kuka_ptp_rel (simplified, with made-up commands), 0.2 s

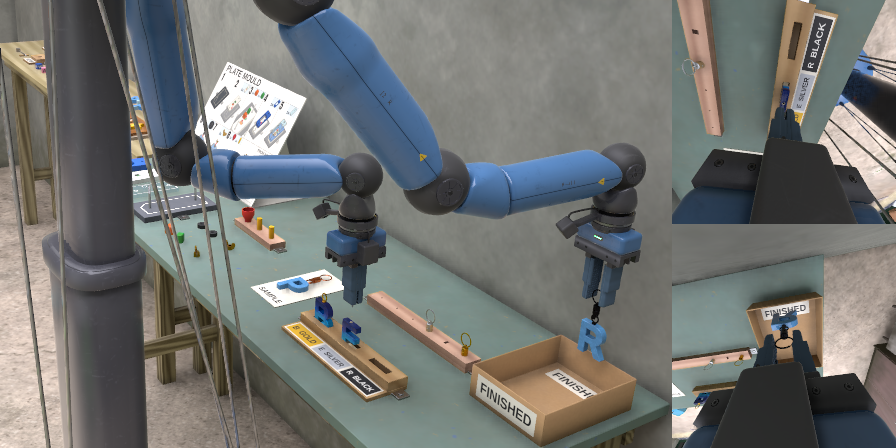R joints 14 32 64 0 -96 -14, 608 -350 183, 0 0 -100, -1 -100 0, 25. L joints -48 1 98 0 -99 -43, 321 -57 120, 0 0 -100, -100 2 0, 2. Torso joints 830. Base. Camera -550 -1223 860, 53 75 -38, 83 -56 5

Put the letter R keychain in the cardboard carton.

R: PTP_REL {A1 0.02, A2 0.13, A3 -1.73, A4 -0.01, A5 1.61, A6 -0.01}
R: GRIP(24.4)
L: GRIP(0.2)
